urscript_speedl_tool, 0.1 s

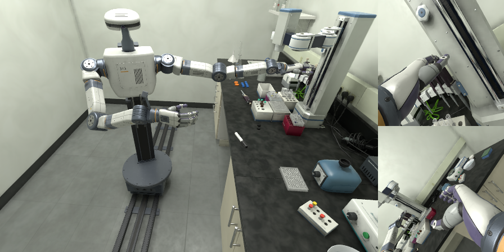R 9 441 745, 82 0 57, 57 0 -82, 68, tips 15 6 124, 21 88 126, 4 88 125, -12 89 121, -28 91 108. L 725 450 1160, 70 71 -6, -71 70 -4, 31, tips 69 -87 87, 32 -128 110, 6 -138 116, -20 -129 111, -45 -109 96. Base. Camera 705, 1 58 81, 100 -1 0

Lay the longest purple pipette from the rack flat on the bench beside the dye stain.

speedl(in_tool([0.000, 0.000, 0.000, 0.00, 0.00, 0.00]), a=5) # right
rq_move(75) # right
set_thumb([0.000, 0.000, 0.000]) # right
set_index([0.000, 0.000, 0.000]) # right
set_middle([0.000, 0.000, 0.000]) # right
set_ring([0.000, 0.000, 0.000]) # right
set_little([0.000, 0.000, 0.000]) # right
speedl(in_tool([-0.009, -0.002, 0.006, 0.00, 0.00, 0.00]), a=5) # left
rq_move(170) # left
set_thumb([0.000, 0.000, 0.000]) # left
set_index([0.000, 0.000, 0.000]) # left
set_middle([0.000, 0.000, 0.000]) # left
set_ring([0.000, 0.000, 0.000]) # left
set_little([0.000, 0.000, 0.000]) # left
set_base([0.000, 0.000, 0.00])
